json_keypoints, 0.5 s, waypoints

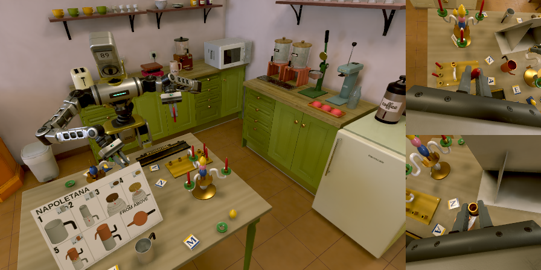R 578 -114 198, 60 37 -71, 51 -86 -2, 19. L 461 210 322, 65 -18 -74, -27 -96 0, 11. Base. Camera 1516 -182 914, -74 39 -55, 49 87 -3
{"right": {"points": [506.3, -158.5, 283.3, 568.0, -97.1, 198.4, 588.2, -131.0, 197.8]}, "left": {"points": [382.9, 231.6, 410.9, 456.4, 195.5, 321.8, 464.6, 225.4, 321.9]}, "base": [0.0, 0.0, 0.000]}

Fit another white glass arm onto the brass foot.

{"right": {"points": [508.1, -292.2, 281.4, 576.9, -241.3, 196.0, 589.8, -267.7, 195.7]}, "left": {"points": [383.7, 216.8, 429.2, 459.1, 187.2, 340.2, 464.2, 207.0, 340.2]}}
